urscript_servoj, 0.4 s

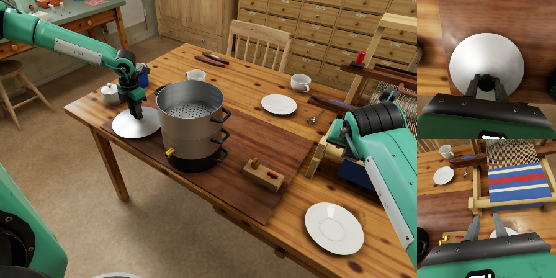R joints 67 56 -68 98 -122 61 34, 720 -328 220, 61 12 -78, 18 -98 -1, 32. L joints 87 56 -114 96 -94 65 41, 574 367 58, -1 1 -100, -1 -100 -1, 33. Torso joints 640. Base. Camera 161 -357 661, 55 48 -68, 65 -76 0
servoj([1.1607, 0.9789, -1.1820, 1.7188, -2.1369, 1.0591, 0.5932]) # right
rq_move(182) # right
servoj([1.5245, 0.9706, -1.9911, 1.6676, -1.6486, 1.1291, 0.7146]) # left
rq_move(177) # left
set_torso([0.640])
set_base([0.000, 0.000, 0.0000])

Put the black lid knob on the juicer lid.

servoj([1.1547, 0.9776, -1.1842, 1.7160, -2.1422, 1.0524, 0.5946]) # right
servoj([1.5030, 0.9685, -1.9804, 1.6559, -1.6463, 1.1167, -0.2104]) # left
rq_move(200) # left
set_torso([0.645])
set_base([0.000, 0.000, -0.0002])
